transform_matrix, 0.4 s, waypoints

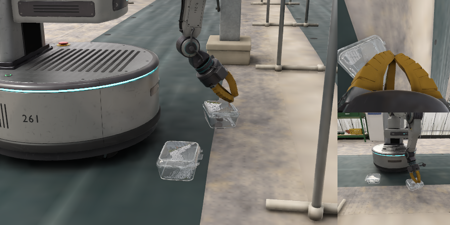R 507 185 84, 60 25 -76, 76 11 64, 1. Camera 530 -1353 575, -15 93 -34, 99 15 -1
matrix: -0.243 0.763 0.599 0.507 0.963 0.113 0.246 0.185 0.120 0.636 -0.762 0.084; gripper: 0.001

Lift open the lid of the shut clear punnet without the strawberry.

matrix: -0.016 0.756 0.655 0.512 0.982 -0.110 0.150 0.106 0.186 0.646 -0.741 0.095; gripper: 0.042
